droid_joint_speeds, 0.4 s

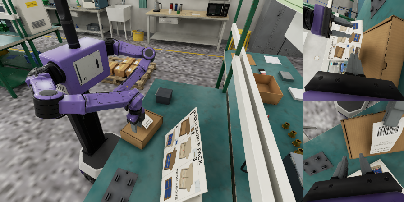R joints 101 31 68 95 -56 -88 91, 511 -105 153, -1 0 -100, 8 100 0, 36. L joints 83 27 48 127 -58 99 3, 437 3 138, 89 -41 -19, -20 2 -98, 0. Torso joints 797. Base. Camera 861 -582 820, -37 68 -63, 88 47 0

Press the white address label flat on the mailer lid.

[-0.05, -0.28, -0.01, -0.18, 0.01, 0.06, 0.07, 0.62, -0.14, -0.09, -0.05, -0.13, -0.13, 0.10, 0.01, 1.00, 0.000, 0.000, 0.000, 0.000]
